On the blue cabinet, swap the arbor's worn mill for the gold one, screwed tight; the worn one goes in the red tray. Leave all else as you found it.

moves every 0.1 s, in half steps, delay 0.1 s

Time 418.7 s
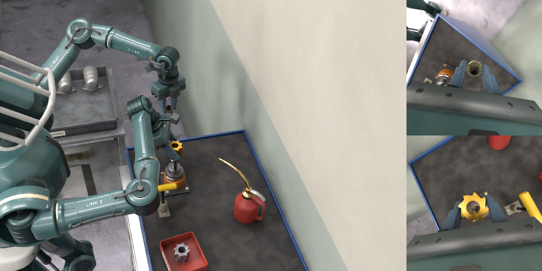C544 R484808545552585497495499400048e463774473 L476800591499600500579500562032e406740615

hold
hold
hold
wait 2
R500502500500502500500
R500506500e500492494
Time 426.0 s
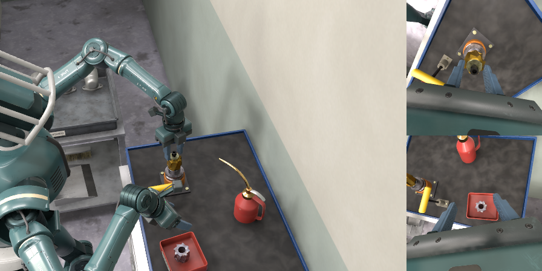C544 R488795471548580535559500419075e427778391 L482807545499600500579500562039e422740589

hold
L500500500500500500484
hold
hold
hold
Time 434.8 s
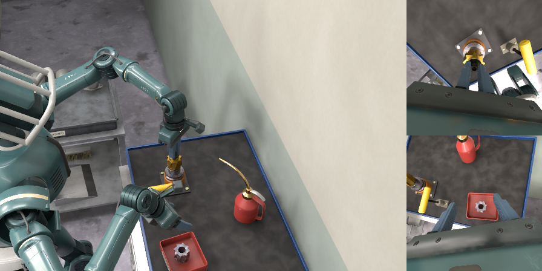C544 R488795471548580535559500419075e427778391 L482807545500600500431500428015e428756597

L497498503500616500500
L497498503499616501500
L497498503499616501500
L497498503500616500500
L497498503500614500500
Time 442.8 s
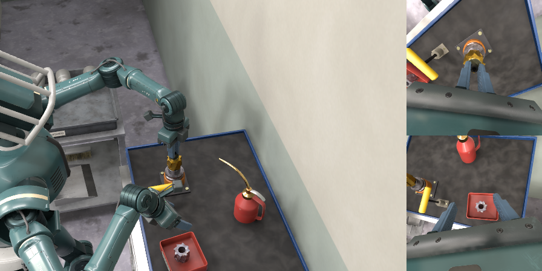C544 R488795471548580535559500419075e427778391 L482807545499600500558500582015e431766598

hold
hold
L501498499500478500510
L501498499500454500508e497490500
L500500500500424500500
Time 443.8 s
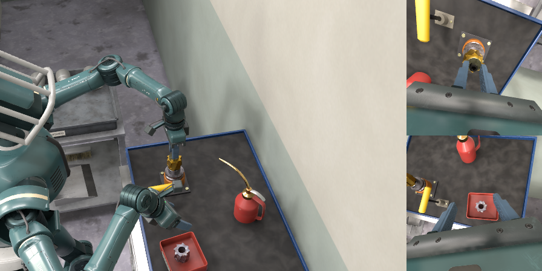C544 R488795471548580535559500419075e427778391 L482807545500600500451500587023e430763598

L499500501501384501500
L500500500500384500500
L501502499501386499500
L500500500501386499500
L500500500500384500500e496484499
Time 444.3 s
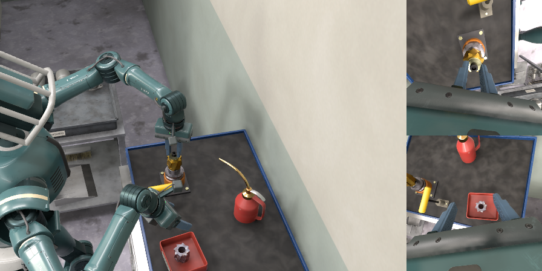C544 R488795471548580535559500419075e427778391 L482807545500600500400500503023e429760597

L500500500500382500500
L499500501501382501500
L500500500501384501500
L500500500501386499500
L500500500501384499500e493478496
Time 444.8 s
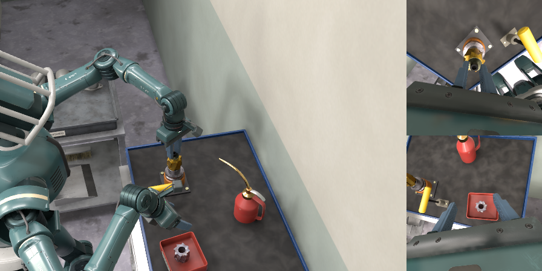C544 R488795471548580535559500419075e427778391 L482807545499600500448500414023e428756597

L500500500500386500500
L500500500501384501500
L500500500501384501500
L500500500503384500500
L500500500503384500500
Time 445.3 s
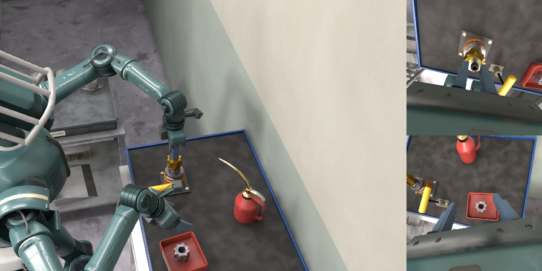C544 R488795471548580535559500419075e427778391 L482807545499600500547501412023e427751595

L500500500501384499500e491476489
L500500500501384499500
L500498500500384500500
L500498500501384501500
L500500500501390501500
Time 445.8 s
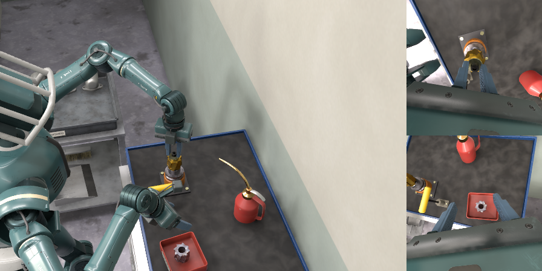C544 R488795471548580535559500419075e427778391 L482807545499600500600501507023e424745592

L500500500501410499500
L499500501501440499488
L499500501500488500500
L500502500499532501500
L499502499499574501500
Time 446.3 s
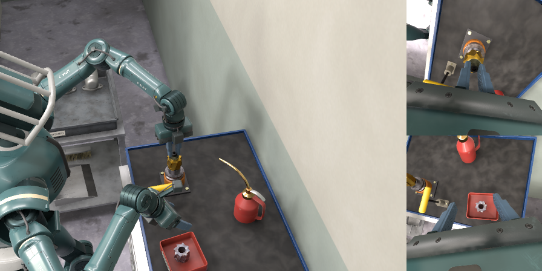C544 R488795471548580535559500419075e427778391 L482807545500600500597500525016e424744591

L499502499499602501500
L499500499499614501494
L497500497499616501500e506516508
L497500497497616500500
L496500499499618501500
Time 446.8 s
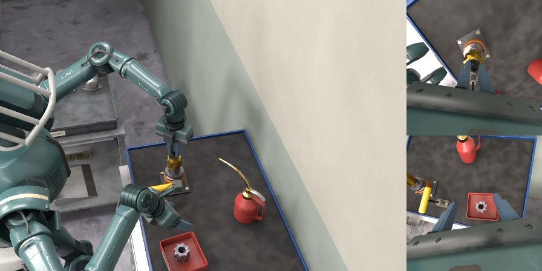C544 R488795471548580535559500419075e427778391 L482807545500600500579500439016e426748594

L496500499499618501500
L496500499499618501500
L496500499499618501500
L494500500499618501500
L494500500499616501500
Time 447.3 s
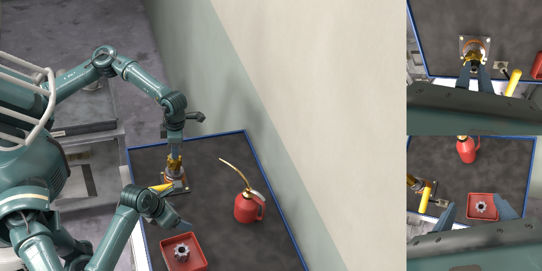C544 R488795471548580535559500419075e427778391 L483807545500600500477500403016e427754596

L494500500499616501500e503512506
L494500503499618501500
L494500503499618501500
L496500504500618503500
L496500504500618503500
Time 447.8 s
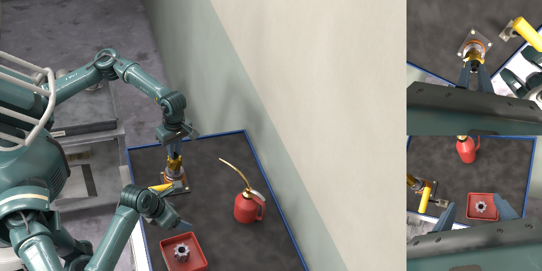C544 R488795471548580535559500419075e427778391 L482807545500600500404500471016e429758597

L496500504500618503500
L499500504500616500500
L499500504500616500500
L499500504500616500500e501506501
L499500504500616500500
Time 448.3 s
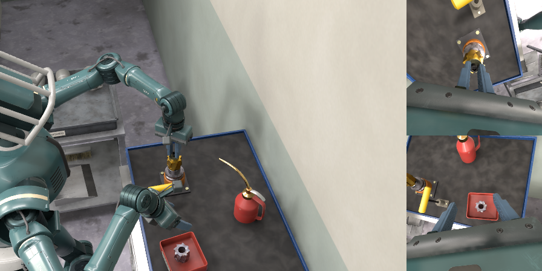C544 R488795471548580535559500419075e427778391 L482807545500600500427500568015e430762598

L500500503500616500500
L500500503500618500500
L501500501500616500500
L501500501499614501500
L501500501499612501500
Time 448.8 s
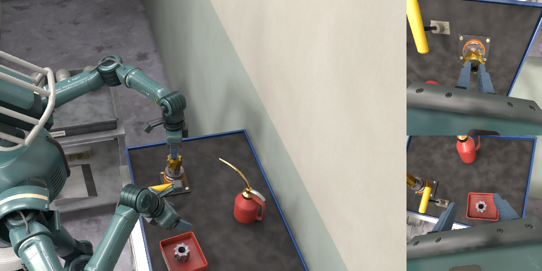C544 R488795471548580535559500419075e427778391 L482807545499600500522500598015e430765598

L501500501499590499500
L501500499499564499500
L501500499500534500500
hold
hold
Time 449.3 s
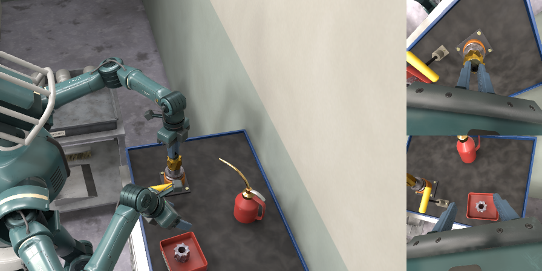C544 R488795471548580535559500419075e427778391 L482807545499600501558500581015e431766598

hold
L501500499500480500510
L501500499500454500507
L500500500500422500500e497486500
L500500500501398499500
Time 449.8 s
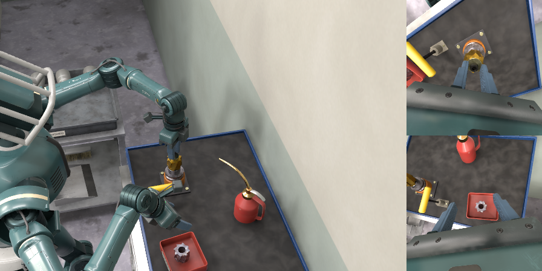C544 R488795471548580535559500419075e427778391 L482807545499600500521500598022e431765598

L500500500501386499500
L499500499500386500500
L500500500500384500500
L499500501500384500500
L500500500500384500500
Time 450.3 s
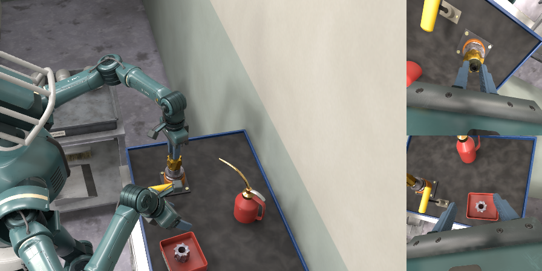C544 R488795471548580535559500419075e427778391 L482807545499600500427500568022e430763598

L500500500501386501500
L500500500503384500500e496482496
L500500500503384500500
L500500500501386499500
L500500500500384500500
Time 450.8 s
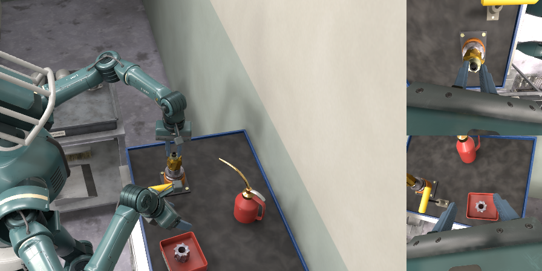C544 R488795471548580535559500419075e427778391 L482807545499600500402500482022e429759597

L500500500500384500500
L500498500501384499500
L500500500503384500500e494478494
L500500500501382501500
L500500500500384500500
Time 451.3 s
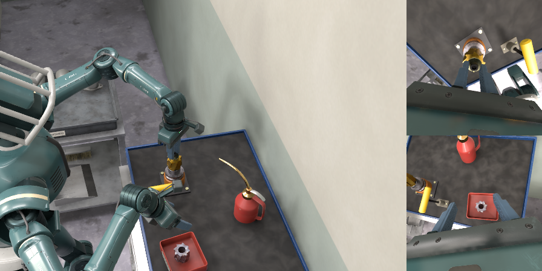C544 R488795471548580535559500419075e427778391 L482807545499600500477500403022e428755596

L500500500501386499500
L499500501503384500500
L500500500503384500500
L500500500500384500500
L500500500500384500500e490474490
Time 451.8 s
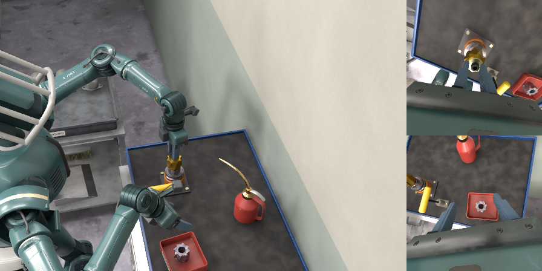C544 R488795471548580535559500419075e427778391 L482807545499600500565500424022e426751595

L500500500500386500500
L500500500503384500500
L500500500503384500500
L500500500501388501500
L500500500500410500500
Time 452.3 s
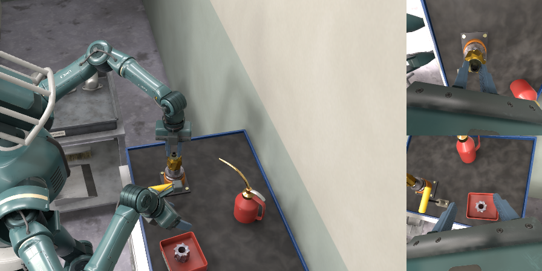C544 R488795471548580535559500419075e427778391 L482807545499600500599501516022e424745592

L500500500500440500488
L500500500500488500500
L500500500500532500500
L499500499500574500500
L499500499500600500500
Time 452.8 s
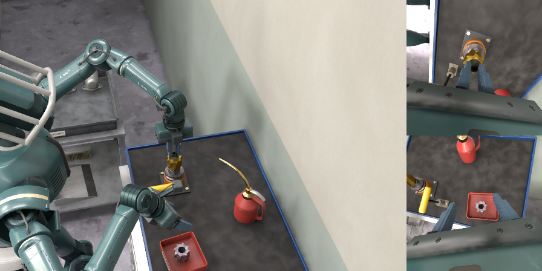C544 R488795471548580535559500419075e427778391 L482807545500600500599500516015e424745592

L499500499499614501495
L499500499499618501504
L497500500497616500500
L497500500497618500500
L496500499499616501500
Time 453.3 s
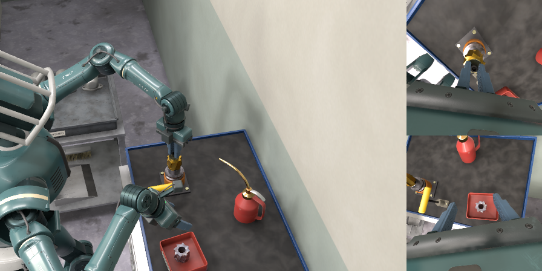C544 R488795471548580535559500419075e427778391 L482808545500600500556500417015e426751595

L496500499499618501500e504514504
L496500499499616501500
L496500501499618501500
L496500501499616501500
L496500501499616501500
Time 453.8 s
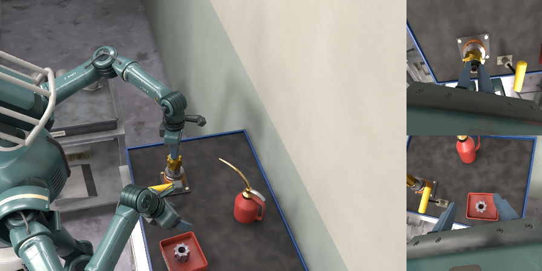C544 R488795471548580535559500419075e427778391 L482808545500600500466500406015e428755597

L496500501499616501500
L496500501500618503500
L497500503500618503500
L497500503499618501500e503510503
L497500503499616501500
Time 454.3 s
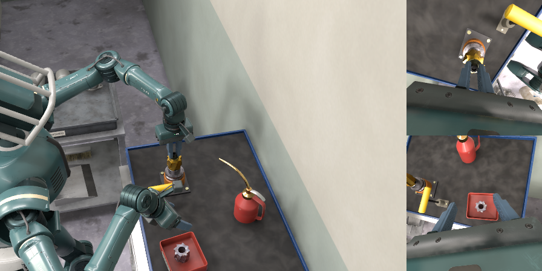C544 R488795471548580535559500419075e427778391 L482808545500600500400500492015e429759597

L497500503500616500500
L499500504500616500500
L499500504500616500500
L500498503499616501500
L500498503500616500500
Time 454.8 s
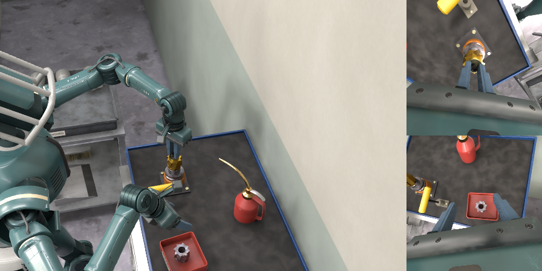C544 R488795471548580535559500419075e427778391 L482808545499600500435499576015e430763598

L500498503500616500500
L500498503499616499500
L501498501499616501500e500502500
L501498501500612500500
L500498500500592500500
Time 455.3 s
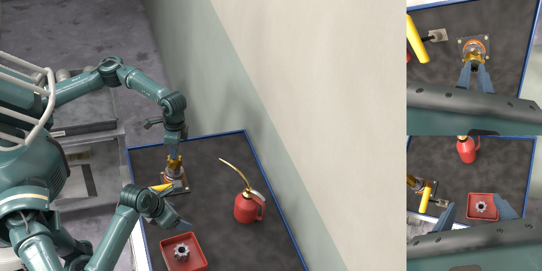C544 R488795471548580535559500419075e427778391 L482808545499600500531500595015e430765598

L500498500499564499500
L500498500500534500500
hold
hold
hold
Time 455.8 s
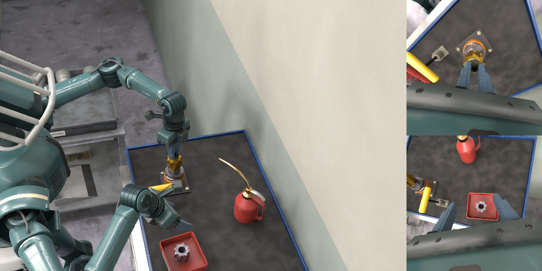C544 R488795471548580535559500419075e427778391 L482808545499600501558500581015e431766598

L501478499499498499515
L500460497500490500530
L497464489500462500500
L494484480500432500500
L494498477500412500500
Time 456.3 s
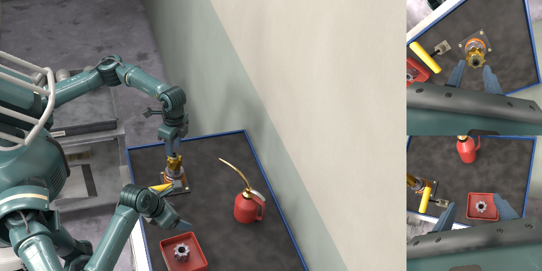C544 R488795471548580535559500419075e427778391 L481802543500600500535500594045e431762596

L493504476501406501500
L493504476501402501500
L494504475501400499500
L492504473501402499500e500484486
L492504473500402500500e500482483
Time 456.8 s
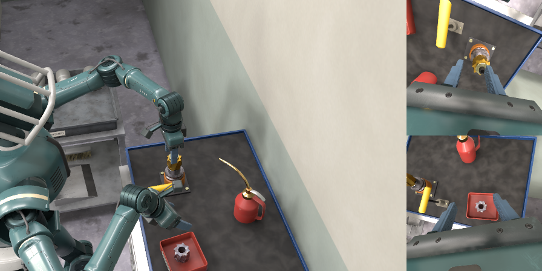C544 R488795471548580535559500419075e427778391 L479803536500600501444499583045e431760592

L494502475500402500500
L493504476500402500500
L492504473500402500500
L494504475501402499500
L494504475501402499500
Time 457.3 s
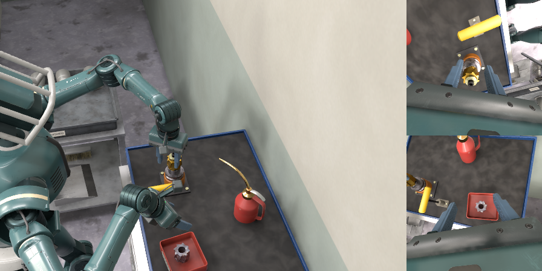C544 R488795471548580535559500419075e427778391 L478803530500600500402500518045e431756588

L491504475500402500500
L493504476500402500500
L494502475500402500500
L494504475500402500500e497480477
L494504475500402500500
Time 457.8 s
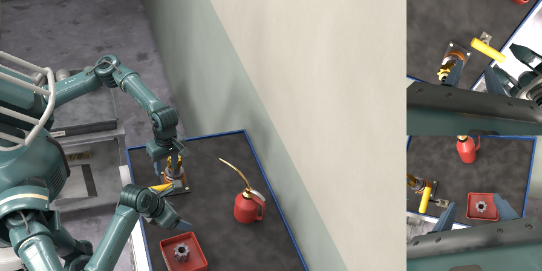C544 R488795471548580535559500419075e427778391 L476805522500600500430500429045e431753583

L492504473501402499500
L493504476501402499500
L492504473500402500500
L494504477500410500500
L495502482500428500500
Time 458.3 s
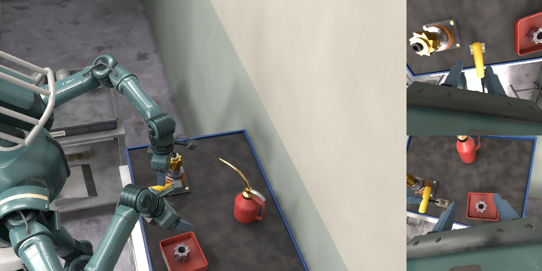C544 R488795471548580535559500419075e427778391 L474806516500600500500500400045e430749577

L497502489500448500500
L498500493500474500500
L500500497500492500500
hold
hold
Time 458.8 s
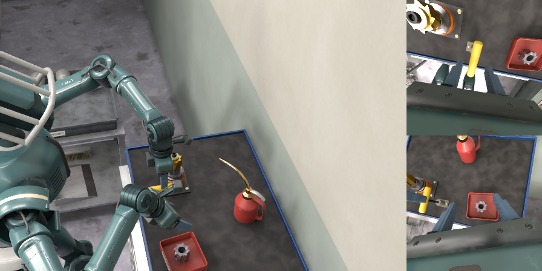C544 R488795471548580535559500419075e427778391 L474806515500600500524500403045e430748575

hold
hold
L500502500
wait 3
L499516501500500500491
L499534501
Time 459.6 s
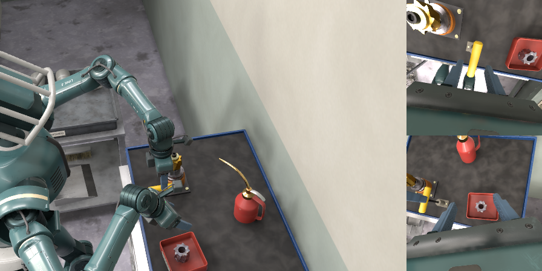C544 R488795471548580535559500419075e427778391 L474806515500600500523500403045e430748575

L499550501
L499552499
L499544499
L499534499
L500518500
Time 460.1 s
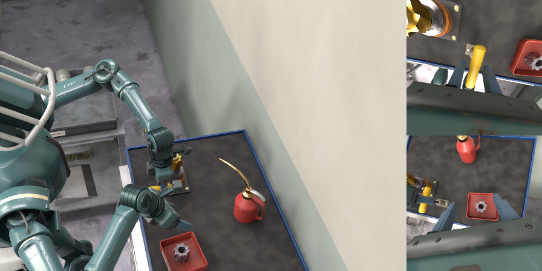C544 R488795471548580535559500419075e427778391 L474819515500600500524500403036e432753576

hold
hold
L500500500500500500464
hold
hold
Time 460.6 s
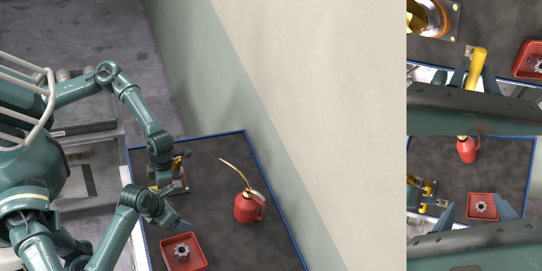C544 R488795471548580535559500419075e427778391 L474819515500600500524500403025e432753576

hold
hold
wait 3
L500484500500492500500
L500464500500482500500
L500440500500472500500
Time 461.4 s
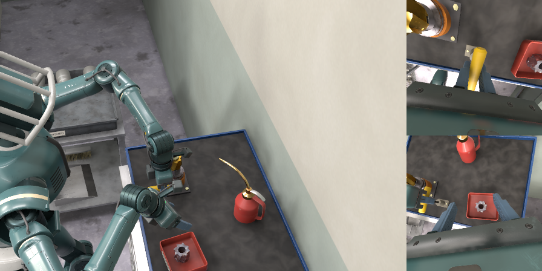C544 R488795471548580535559500419075e427778391 L474817515500600500527500404019e431751576

L501426501500464500500
L503420508500456500500e479456493
L506422520501446501500
L512432539503432500500
L518444556501422499500
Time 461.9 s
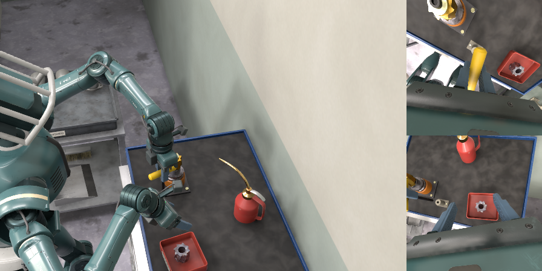C544 R488795471548580535559500419075e427778391 L474798517500600500562500422019e426741575

L520450566500416500500
L520454569500414500500
L520454569500414500500
L520456566500416500500
L519460563503422500500
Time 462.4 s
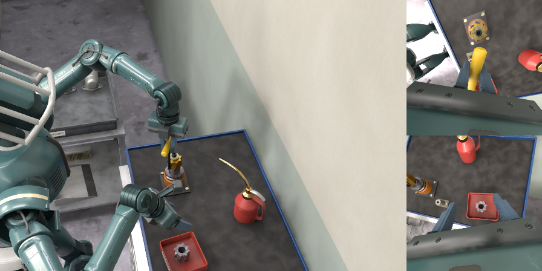C544 R488795471548580535559500419075e427778391 L479786535500600500599500487019e420735582

L517470555503432500500
L509490537500452500500
L505510518500476500500
L502514507500492500500
hold
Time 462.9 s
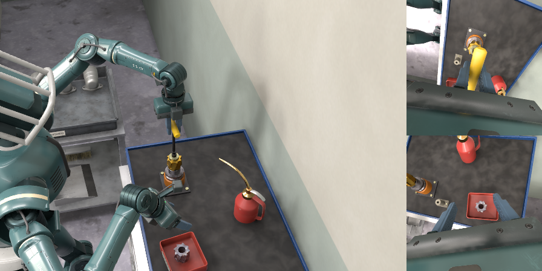C544 R488795471548580535559500419075e427778391 L482783545500600500595500531019e419734585

hold
hold
L500502500
L499506499
L500510500
L500512500
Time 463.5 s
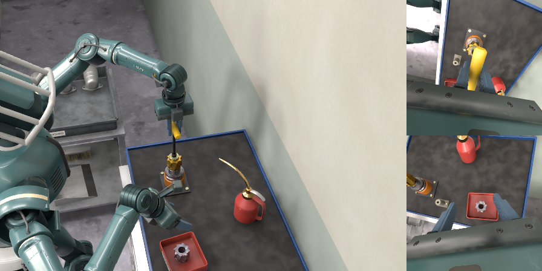C544 R488795471548580535559500419075e427778391 L482783545500600500595500531019e419734585

L500512500
L500512500
L500500500
hold
hold
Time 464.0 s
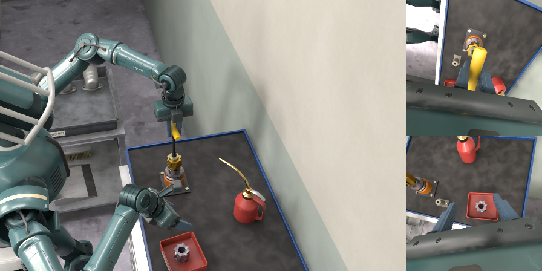C544 R488795471548580535559500419075e427778391 L482784545500600500595500531019e419734586

hold
hold
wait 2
L500496500
L500494500
L500494500
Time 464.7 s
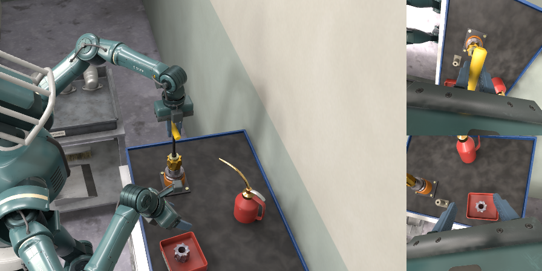C544 R488795471548580535559500419075e427778391 L482784545500600500595500531019e419734585

hold
hold
hold
L500500497
L500502497
L500506497
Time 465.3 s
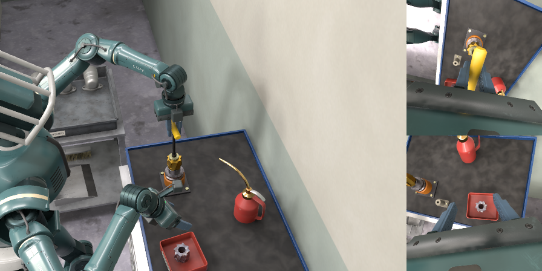C544 R488795471548580535559500419075e427778391 L482784545500600500595500531019e419734585

L501508499
L500508500
L500508500
L500510500
L500508500
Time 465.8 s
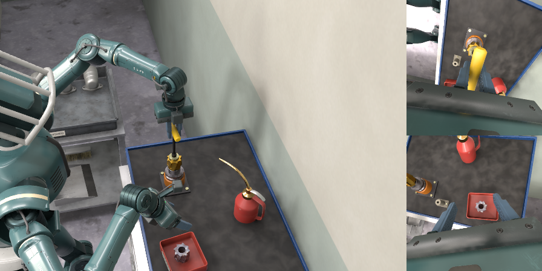C544 R488795471548580535559500419075e427778391 L482786545500600500595500531019e419735585

L500506500
hold
hold
L500506500500516500500
L500506500500536500500
L500506500500566500500
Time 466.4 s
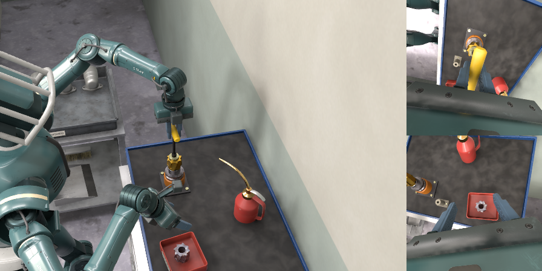C544 R488795471548580535559500419075e427778391 L482786545501600500598499519019e420735586

L501506499501588501500
L501506499500600500500
L501506499499602501500
L500506500499604501500
L501506499499602501500
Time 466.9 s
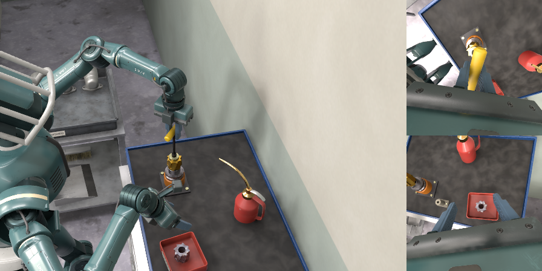C544 R488795471548580535559500419075e427778391 L482786545500600501574501433019e422740588

L501506499497604500500
L501506499497604500500e506514508
L501506499497604500500
L501506499499602499500
L501506499499604499500
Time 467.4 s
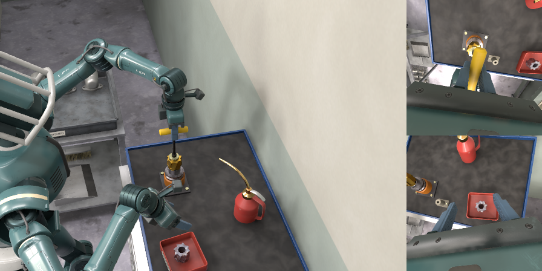C544 R488795471548580535559500419075e427778391 L482786545500600501491501400019e424744590

L501506499499602501500
L503504497499602501500
L503504497499602501500
L501504499497604500500
L501504499497604500500
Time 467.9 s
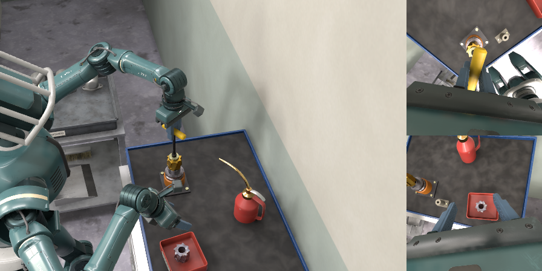C544 R488795471548580535559500419075e427778391 L482786545500600500417500444019e426748591

L500504497499606499500e506510506
L500504497500602500500
L500504497500582500500
R500500500 L500500500500490500500
hold
